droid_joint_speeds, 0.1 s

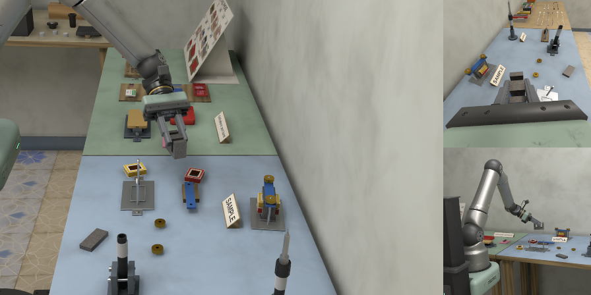R joints 7 29 13 110 100 -62 131, 580 -150 153, 26 -80 -54, -95 -31 0, 30. Torso joints 501. Base. Camera 521 -1329 746, 13 88 -46, 99 -11 6

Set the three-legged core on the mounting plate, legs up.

[-0.01, -0.14, -0.04, 0.28, 0.43, -0.32, 0.33, 0.82, 0.000, 0.000, 0.000, 0.00]
